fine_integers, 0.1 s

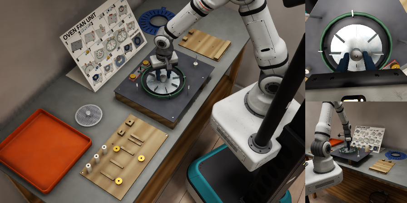R 401 281 108, 0 -1 -100, 25 97 -1, 37. Base. Camera -401 826 1170, 52 -32 -79, -52 -85 0
40129,28071,10767,-3958,-31146,89,3678,0,0,0

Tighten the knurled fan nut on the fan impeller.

40131,28068,10846,3564,-31243,-29,3678,-6,2,6
